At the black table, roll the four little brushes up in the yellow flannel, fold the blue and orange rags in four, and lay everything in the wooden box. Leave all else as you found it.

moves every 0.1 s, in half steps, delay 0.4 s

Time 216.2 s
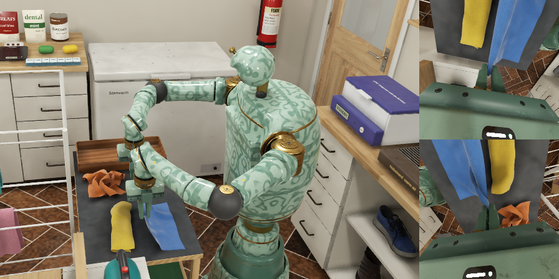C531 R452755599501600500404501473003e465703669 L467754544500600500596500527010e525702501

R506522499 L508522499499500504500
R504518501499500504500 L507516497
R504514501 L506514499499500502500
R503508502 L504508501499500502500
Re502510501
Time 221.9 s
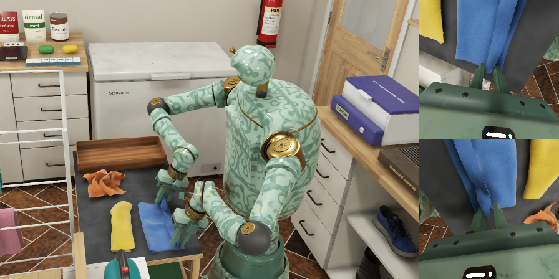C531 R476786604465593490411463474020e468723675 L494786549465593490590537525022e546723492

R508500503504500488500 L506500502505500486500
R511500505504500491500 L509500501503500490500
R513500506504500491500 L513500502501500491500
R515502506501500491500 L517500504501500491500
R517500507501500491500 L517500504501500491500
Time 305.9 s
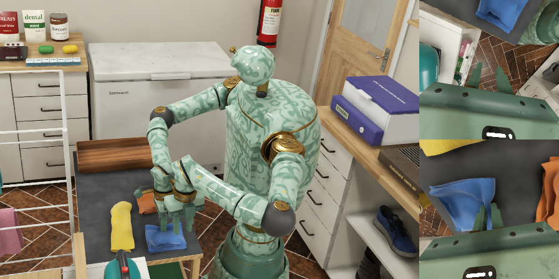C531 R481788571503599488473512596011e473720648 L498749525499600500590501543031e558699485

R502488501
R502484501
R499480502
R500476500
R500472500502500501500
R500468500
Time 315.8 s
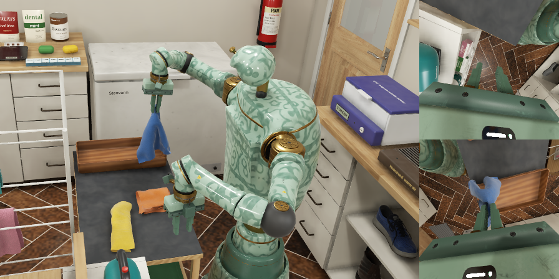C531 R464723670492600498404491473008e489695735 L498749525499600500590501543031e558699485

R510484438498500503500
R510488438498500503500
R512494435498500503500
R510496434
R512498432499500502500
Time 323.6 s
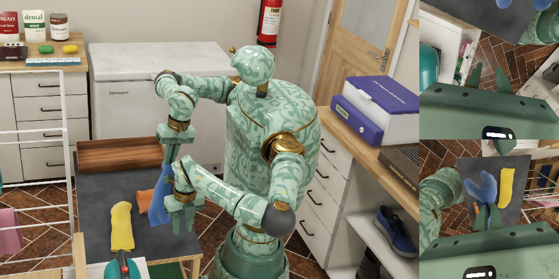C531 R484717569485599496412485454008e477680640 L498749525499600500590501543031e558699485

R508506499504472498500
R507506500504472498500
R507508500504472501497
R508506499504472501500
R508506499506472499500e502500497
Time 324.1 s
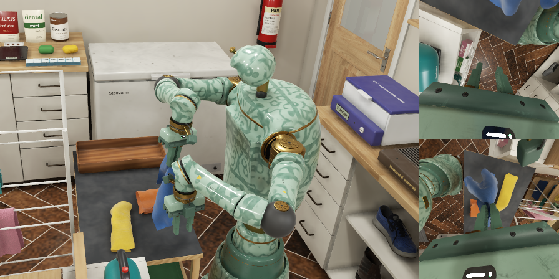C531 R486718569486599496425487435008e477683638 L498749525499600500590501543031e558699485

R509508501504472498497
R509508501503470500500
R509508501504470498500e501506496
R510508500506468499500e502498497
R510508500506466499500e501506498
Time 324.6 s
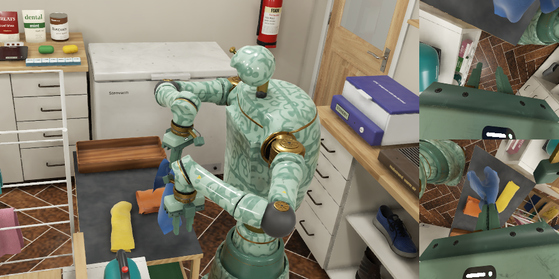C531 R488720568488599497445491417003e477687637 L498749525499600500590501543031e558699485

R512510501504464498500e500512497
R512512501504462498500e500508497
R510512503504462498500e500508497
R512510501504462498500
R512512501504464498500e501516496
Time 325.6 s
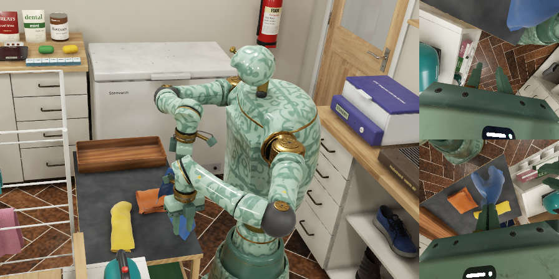C531 R493727569493600499507499400002e477692635 L498749525499600500590501543031e558699485

R504514501500492500500
R502514501
R497516500
R496518499
R494520498
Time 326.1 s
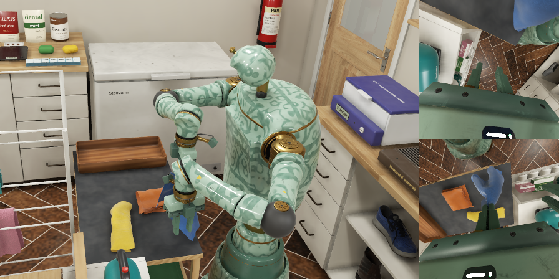C531 R494731569495600499527500404002e477696635 L498749525499600500590501543031e558699485

R491520499
R491518499500498500500
R490520497
R490520497
R490518497
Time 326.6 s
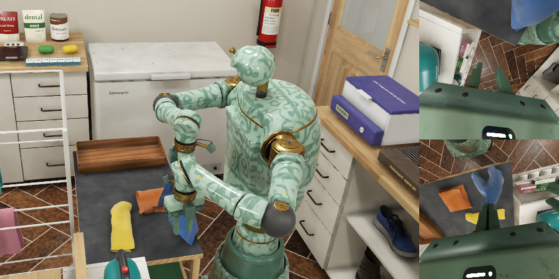C531 R493736568495600499527500404002e477700635 L498749525499600500590501543031e558699485

R488518496
R485518497500500503500e504526498
R483520496e505526496
R482520494498500503500
R482520494498500503500
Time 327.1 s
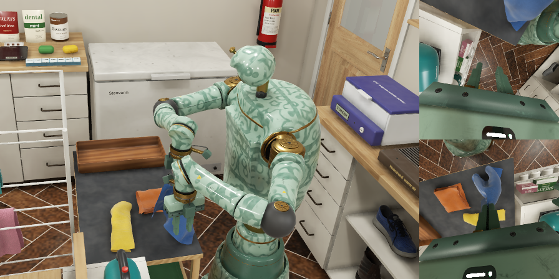C531 R490742567495600499528500404002e477706636 L498749525499600500590501543031e558699485

R482518494
R482518494500500503500
R480520493499500504500
R481520496
R481520496
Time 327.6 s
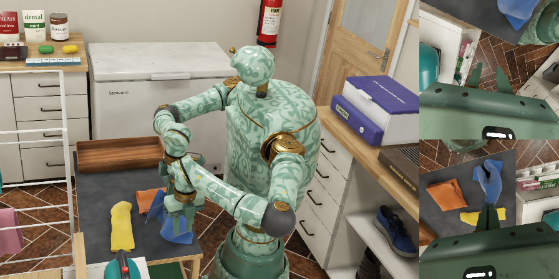C531 R485747566493600499528501404002e478711635 L498749525499600500590501543031e558699485

R483520496499500502500
R483520496498500503500
R483520496
R483520496500500503500
R486522495500500503500
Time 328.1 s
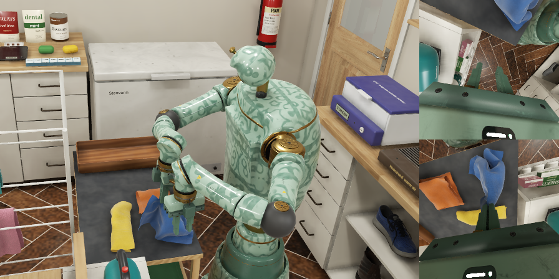C531 R480753565491600498527501404002e479716635 L498749525499600500590501543031e558699485

R483522496
R483524496498500503500e511524498
R485524497e511524498
R485522497
R485522497
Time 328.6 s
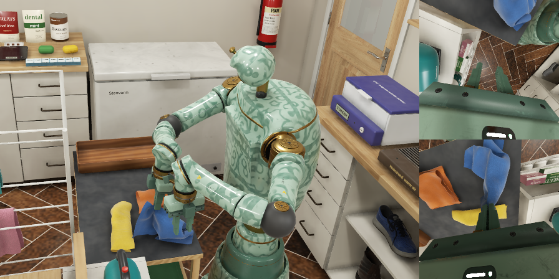C531 R475759563489599498527501404002e481721634 L498749525499600500590501543031e558699485

R488520496499500502500
R490516497
R492512497
R494510498
R496506499499500502500
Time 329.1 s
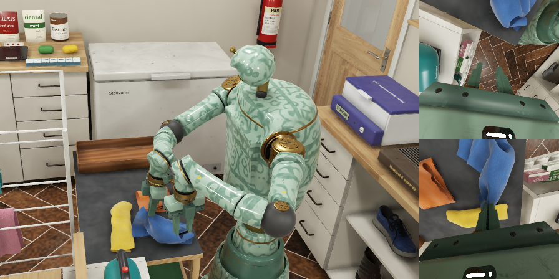C531 R471765562488599497527501404002e483726634 L498749525499600500590501543031e558699485

hold
hold
hold
R502498501502500501540
R502496501502500501540
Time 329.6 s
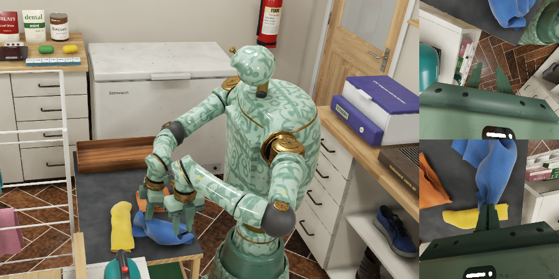C531 R469768561487599496527500404002e484727634 L498749525499600500590501543031e558699485

R500496500500500500531
R500496500
R500494500
R500492500
R502488504500504500500
R503482510498508499500
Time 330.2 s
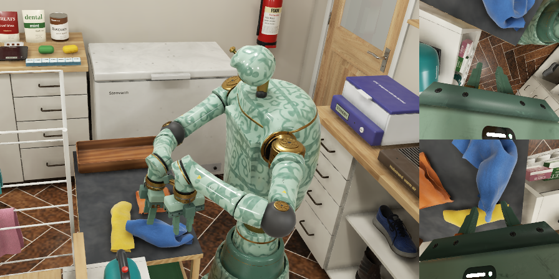C531 R469768561486599497527501404050e484727633 L498749525499600500590501543031e558699485

R501474516498514499500
R503468517498518496500
R504472518498518496500
R504478515500516497500
R501488508
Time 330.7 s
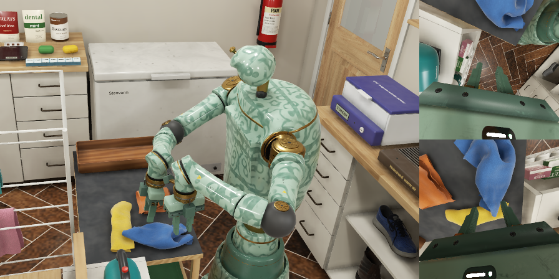C531 R469765562487599497524500403050e483726634 L498749525499600500590501543031e558699485

hold
hold
R503498500
R503498502500502500500
R504500512498510499500
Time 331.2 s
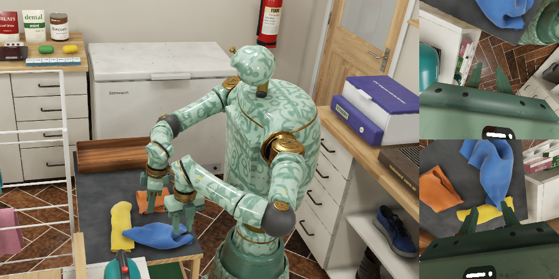C531 R469759566488599497511499401050e479722637 L498749525499600500590501543031e558699485

R504500525497518500500
R507500535496522499500
R510502541497526498500
R511502547498530496500
R511502550498534496500
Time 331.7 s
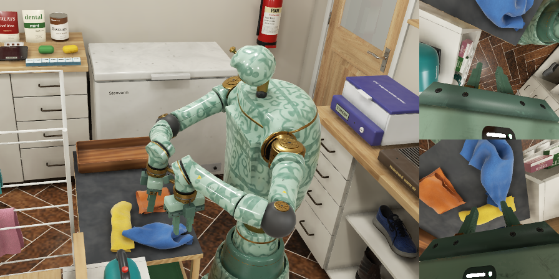C531 R470759567489599497506498400050e479722638 L498749525499600500590501543031e558699485

R511502550497536498500e481498548
R513502551497536498500e482498546
R513502551497534498500
R511502550497534498500
R510504544498534496500
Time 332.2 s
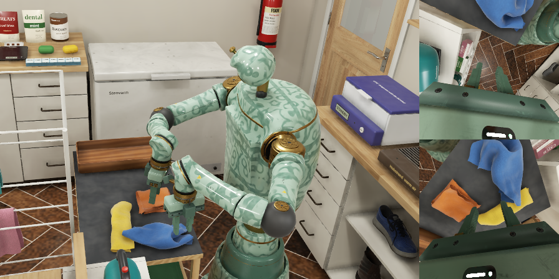C531 R472759579489599497479495402050e473721649 L498749525499600500590501543031e558699485

R511504540498532496500
R511506537498530499500
R510510534498530499500
R511514533498532496500
R511518533498532496500
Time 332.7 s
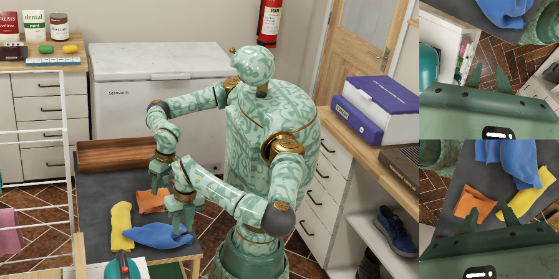C531 R476760593490599497446492416050e468719664 L498749525499600500590501543031e558699485

R511522533497532498500e502514531
R511526533497532498500e504520530
R511528530497532498500
R512528528498530499500
R510526527498528499500
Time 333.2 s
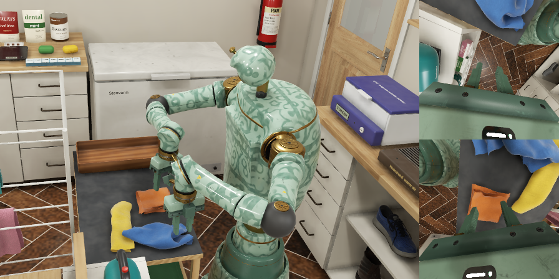C531 R478764601491600498426492433050e467719671 L498749525499600500590501543031e558699485

R510526524498526499500
R508524523498524499500
R506522519498520499500
R506518516498516499500
R506512512498512499500
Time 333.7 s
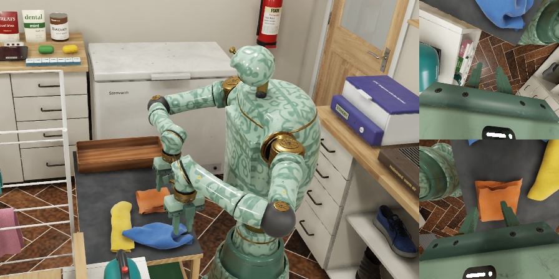C531 R481772608492600498410491457050e468723678 L498749525499600500590501543031e558699485

R504506508498508499500
hold
hold
hold
R500506500
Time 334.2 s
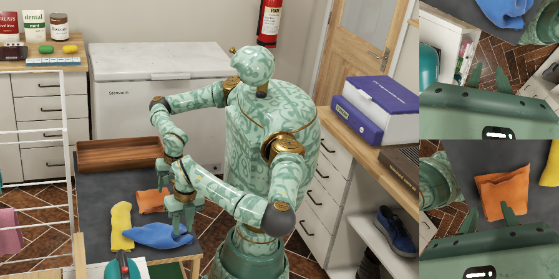C531 R483777613492600497404492473050e469726684 L498749525499600500590501543031e558699485

R498512499
R498518499
R500520500
R499522502e510522503
R499522502e510522503
R499520502e509518501
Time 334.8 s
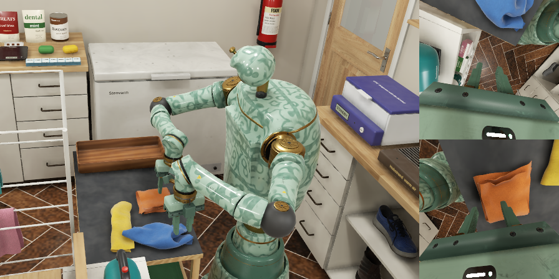C531 R482778613492600497404492473050e469727684 L498749525499600500590501543031e558699485

R500516500
R500514500
R500512500
R500510500
R500508500
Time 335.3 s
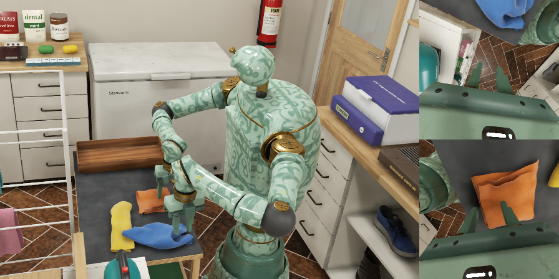C531 R482784613492600497404492473050e472732685 L498749525499600500590501543031e558699485

R502508501
R502506501
R500504500
R500504500
hold
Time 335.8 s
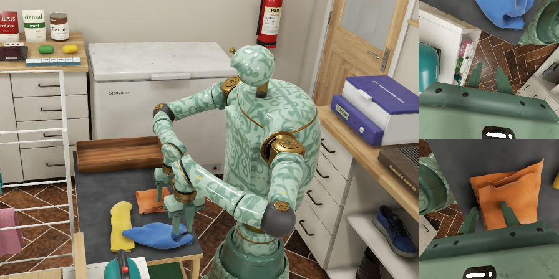C531 R482787613492600497404492473050e473734685 L498749525499600500590501543031e558699485

hold
hold
R500504500500500500500
hold
R500506500
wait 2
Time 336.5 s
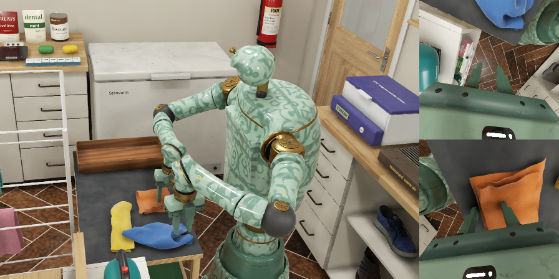C531 R482788613493600497404492473050e473735685 L498749525499600500590501543031e558699485

R498506499500500503491 L500500500
R494506498499500504500
R486504495498500506491
R483504496498502506500
R486504495498502506494
R488504496
R492504497497500505500
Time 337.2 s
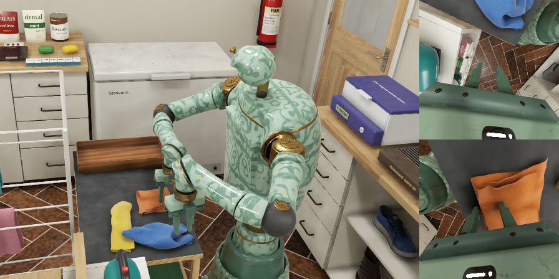C531 R482788613493600498404493472042e473735685 L498749525499600500590501543031e558699485

hold
hold
R492506497500500503491
R491506496
R492504497498500503491
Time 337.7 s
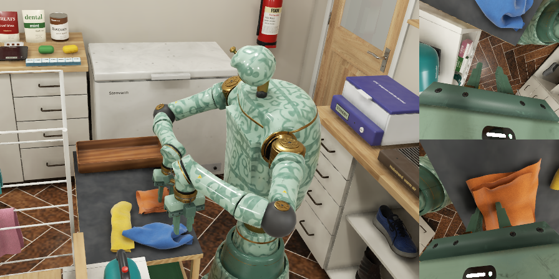C531 R480788612490599497404490472029e473735685 L498749525499600500590501543031e558699485

R489504495
R492504497498502503494
R494504498
R493504500
hold
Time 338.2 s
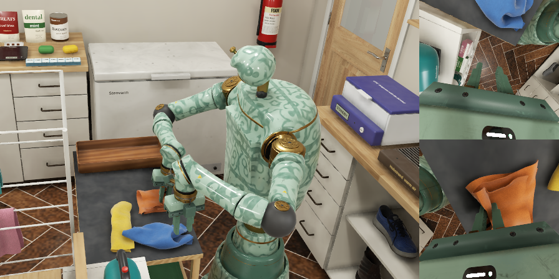C531 R479788612489599497405489472013e473735684 L498749525499600500590501543031e558699485

R496504499500500500495
hold
hold
hold
hold
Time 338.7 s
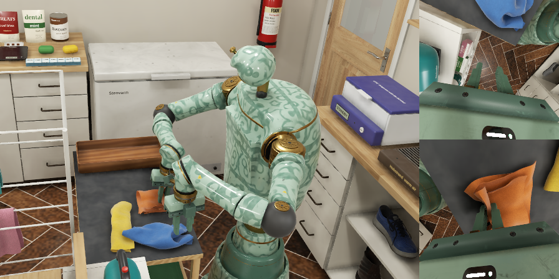C531 R478788611488599496405487473011e473735684 L498749525499600500590501543031e558699485

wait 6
R497500500
R497496500
R497492500501500498500
R497488500
R497484500501500496500
R497480500501500496497
R497476500501500496500
R497474498501500496500
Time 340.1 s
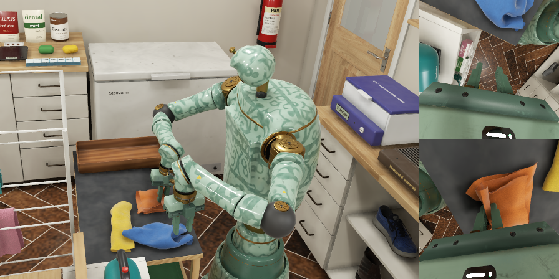C531 R477788611488599497405488473010e473734684 L498749525499600500590501543031e558699485

R497476498503500495500
R497482500502500497500
R500490500
hold
R500498500
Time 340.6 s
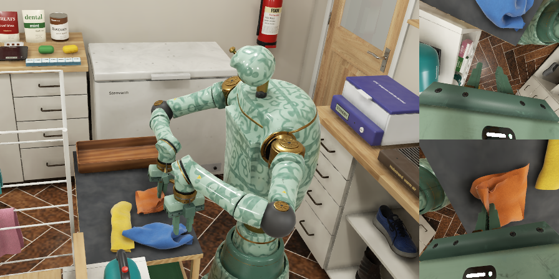C531 R476782611492600497404492473004e471730684 L498749525499600500590501543031e558699485

hold
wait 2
R496490499501500498500
R488480499
R484470498500500497500
R481466499501500496500
